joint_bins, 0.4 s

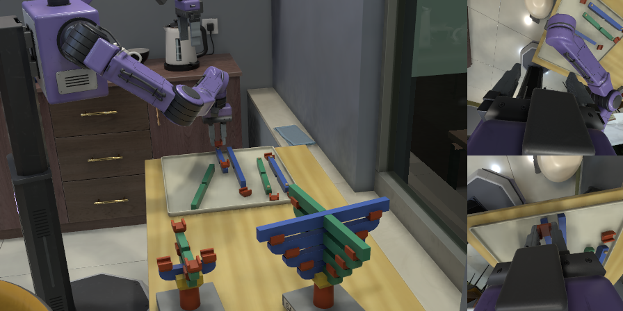R joints 50 27 110 90 -91 -107 16, 485 -84 58, 0 1 -100, 97 -25 0, 26. L joints 131 7 71 90 102 97 -138, 421 -53 402, 0 0 -100, 0 -100 0, 94. Torso joints 805. Base. Camera -189 -1789 772, 36 85 -39, 91 -41 -4

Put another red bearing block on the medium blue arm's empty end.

123 126 130 122 121 133 122 0 128 128 128 128 128 128 128 255 129 128 128 128
